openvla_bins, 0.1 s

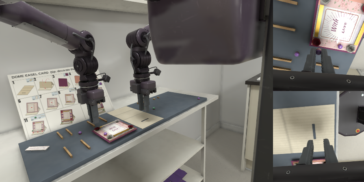R 33 74 702, 8 97 24, 66 13 -74, 21. L -162 109 627, 8 97 24, 74 11 -66, 11. Base. Camera 1221, -8 -97 -24

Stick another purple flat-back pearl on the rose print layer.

145 124 140 128 128 128 49 134 128 125 128 134 130 21 128 128 128
